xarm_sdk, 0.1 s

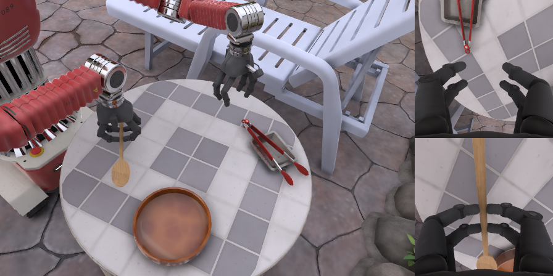R 517 81 428, 1 1 -100, 71 70 1, 6, tips 18 -12 129, 18 10 129, -18 11 130, -18 -11 130. L 715 369 517, 7 -3 -100, -32 -95 0, 61, tips 18 39 147, 18 -38 147, -18 -38 147, -18 38 147. Camera 985 -224 1092, -31 55 -78, 81 58 8
right.set_servo_cartesian([516.6, 81.3, 428.2, 179.5, 0.0, 134.7])
right.set_gripper_position(41)
right.move_thumb(18.4, -11.9, 129.2)
right.move_index(18.4, 10.1, 129.2)
right.move_middle(-18.4, 10.9, 129.8)
right.move_ring(-18.4, -10.6, 129.7)
left.set_servo_cartesian([714.6, 368.9, 516.8, 179.9, -4.3, -18.5])
left.set_gripper_position(408)
left.move_thumb(18.4, 38.5, 146.6)
left.move_index(18.4, -38.1, 146.6)
left.move_middle(-18.4, -38.0, 146.6)
left.move_ring(-18.4, 38.1, 146.7)

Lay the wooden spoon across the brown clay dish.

right.set_servo_cartesian([564.2, 61.4, 428.6, 179.1, 0.1, 143.7])
right.set_gripper_position(0)
right.move_thumb(18.4, -4.1, 124.5)
right.move_index(18.4, -3.6, 120.6)
right.move_middle(-18.4, -3.7, 121.1)
right.move_ring(-18.4, 4.3, 121.0)
left.set_servo_cartesian([714.7, 369.0, 516.3, 179.9, -4.3, -18.5])
left.set_gripper_position(412)
left.move_thumb(18.4, 38.7, 146.7)
left.move_index(18.4, -38.4, 146.6)
left.move_middle(-18.4, -38.4, 146.6)
left.move_ring(-18.4, 38.5, 146.8)
